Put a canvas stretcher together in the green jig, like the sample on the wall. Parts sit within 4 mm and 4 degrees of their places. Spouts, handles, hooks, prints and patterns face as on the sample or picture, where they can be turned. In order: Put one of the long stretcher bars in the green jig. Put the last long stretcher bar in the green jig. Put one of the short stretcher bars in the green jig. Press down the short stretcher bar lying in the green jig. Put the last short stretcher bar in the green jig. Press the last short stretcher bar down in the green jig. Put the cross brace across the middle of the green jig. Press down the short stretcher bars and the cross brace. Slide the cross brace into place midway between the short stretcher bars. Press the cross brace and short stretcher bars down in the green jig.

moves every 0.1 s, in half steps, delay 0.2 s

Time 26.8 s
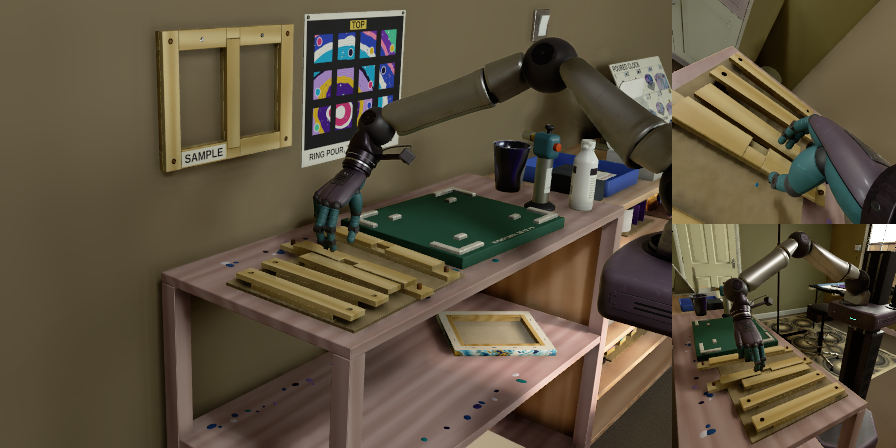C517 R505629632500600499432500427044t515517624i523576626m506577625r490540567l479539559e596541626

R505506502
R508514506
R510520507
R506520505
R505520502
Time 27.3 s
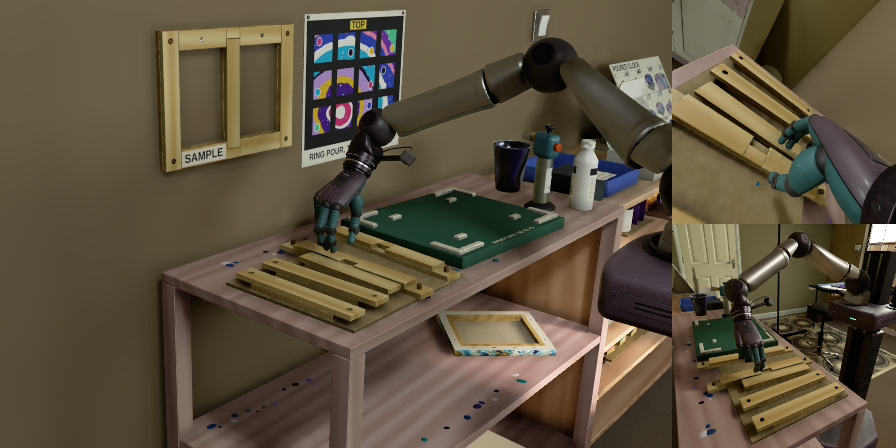C517 R505630633500600500432500427044t515517624i523576626m506577625r490540567l479539559e596541627

R504518502500498500500
R508512506
R512506512
R517502516
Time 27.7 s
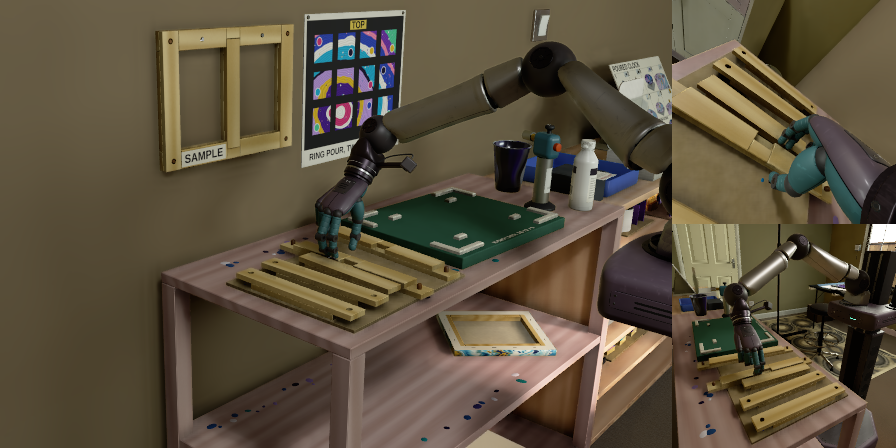C517 R506634633500600500432500427044t515517624i523576626m506577625r490540567l479539559e596544628

R520500518
R521500521
R522500519m501498500
R516500514i500498499
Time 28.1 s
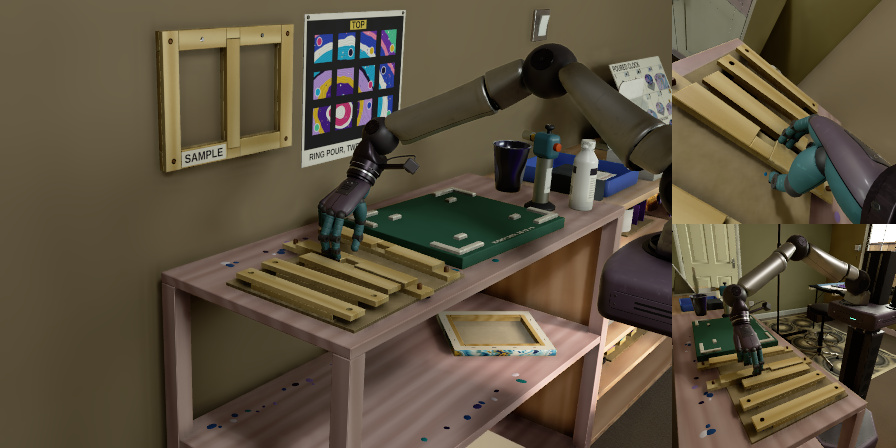C517 R508634636500600500433500426046t515517624i524578626m506578625r490540567l479539559e598544629

Ri500497499
R501500498
R495502491m500499500
R495510491
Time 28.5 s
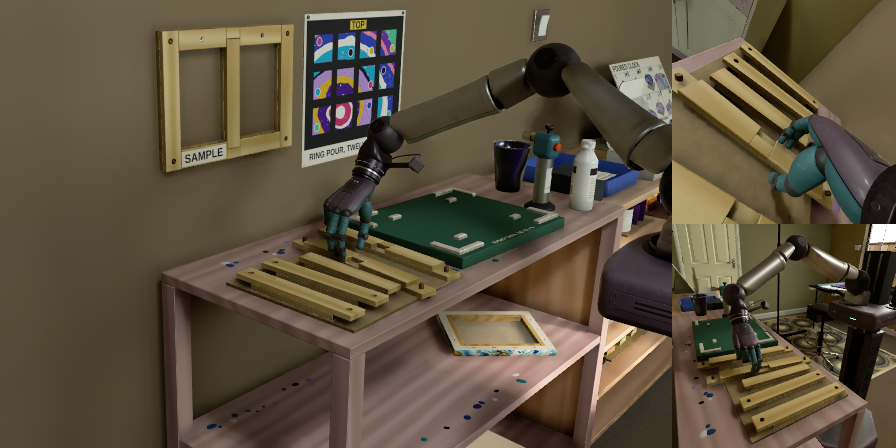C517 R510634638500600500432500426045t515517624i524577625m507577625r490540567l479539559e599544630

R497518492t500505500i500500501
R499518497i500502501
R501518498
Rt500504500i500501500
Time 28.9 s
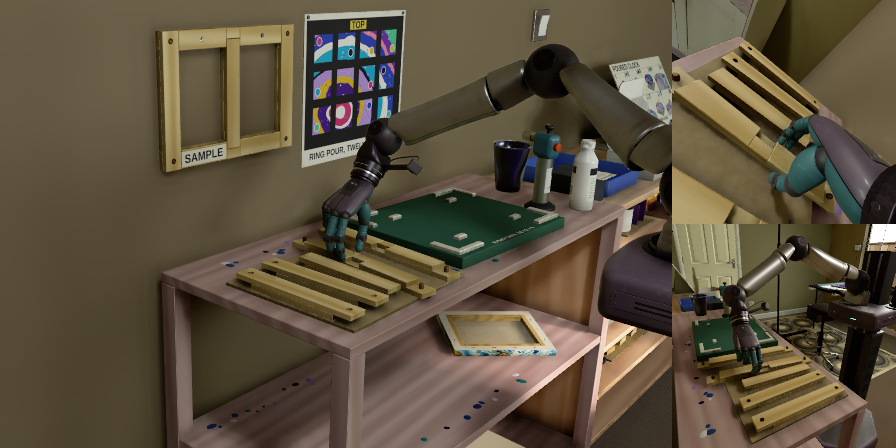C517 R509636637500600500432500426042t515519624i524576625m507576625r490540567l479539559e598545630

Rt500504500
R503498499t500504500
Rt500501500
Rt500506498i500496499m499496499r500500499
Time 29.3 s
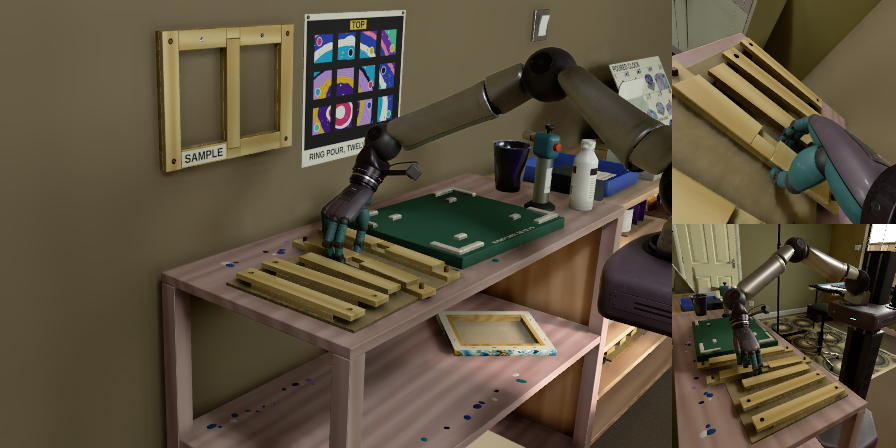C517 R509638637500600500433500426038t515524624i524578626m507576625r490540567l479539559e597546630

Rt501516496i499490499m499491498r500500497l500500498
Rt502525492i499486498m499487496l501500497
Ri499487498m500487496r500500497
Rt502525492i499486497m500487496r500500497l501501497
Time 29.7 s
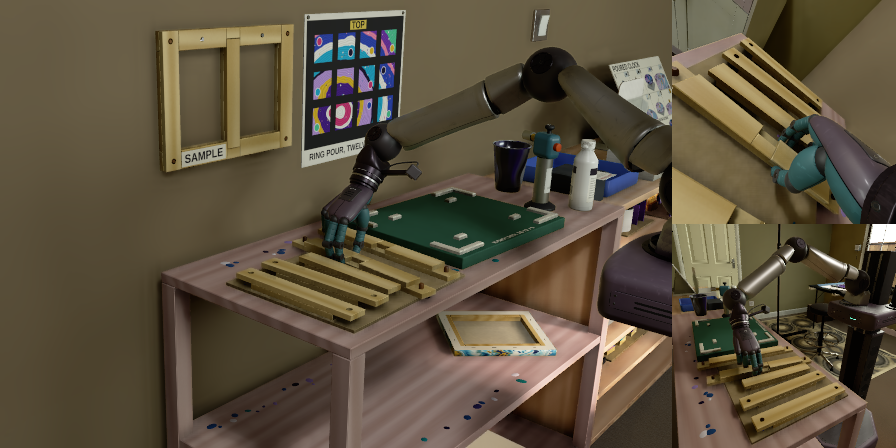C517 R509638637500600500433500426033t515526624i523576625m506574625r490540565l479539558e597546630

Rr500500497
Rr500500497l500500498
Rr500500497l500500498
hold
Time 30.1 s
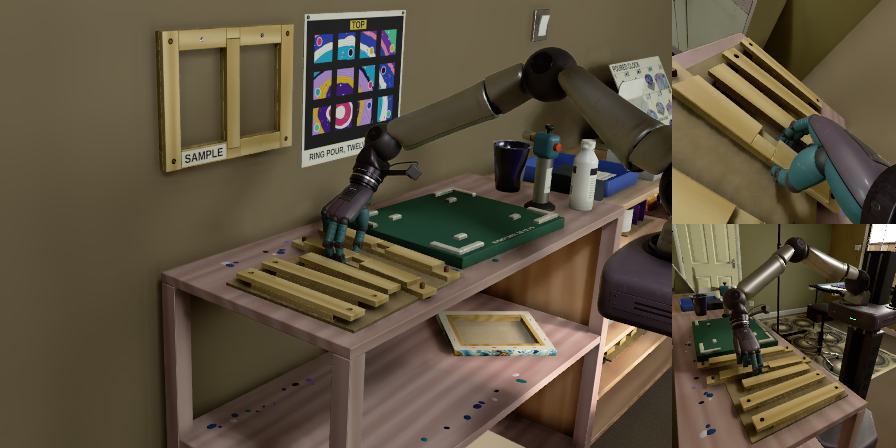C517 R509638637500600500432500426032t515527624i524575625m507574625r490540561l479540555e597546630

Rr500501497l500501498
R503494499
R503468499
R504440500500502500500r500501499l500501499
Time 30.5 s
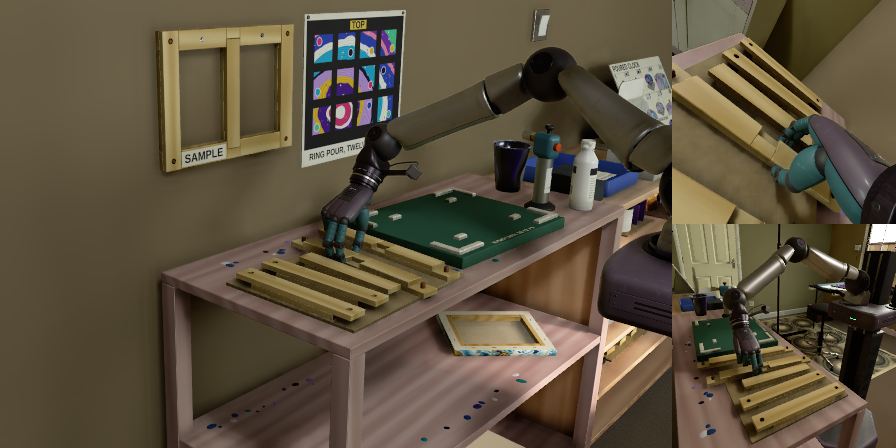C517 R509638637500600500432500426032t515527624i524575625m507574625r490540558l479540553e597546630

R513420506500506500500
R529418513500512500500
R551432527500524500500t503525491r499501499
R574450540499534502500
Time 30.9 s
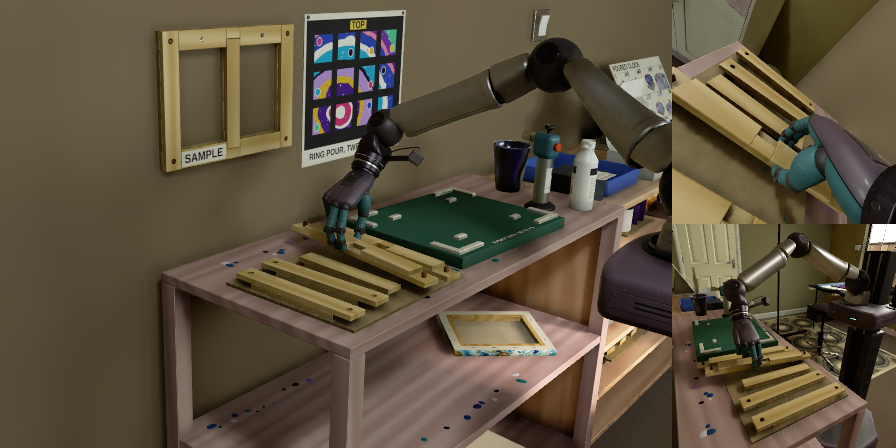C517 R510627637500600500430500428032t515527624i524575625m507574625r490541557l478542551e601539628

R595470551497546501500
R612486559497552501500
R621494563497558501500
R622498565497558501500
